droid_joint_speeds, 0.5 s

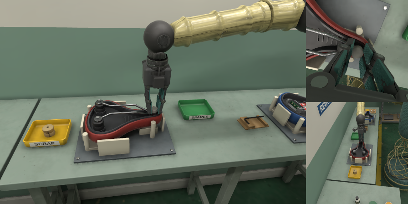R joints 99 11 81 101 98 81 97, 628 189 109, -1 1 -100, -15 -99 -1, 22. Torso joints 595. Camera 87 383 511, 78 -27 -56, -30 -95 5

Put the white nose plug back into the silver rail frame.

[-0.03, 0.00, 0.00, 0.00, -0.03, 0.00, 0.00, 1.00, 0.000]
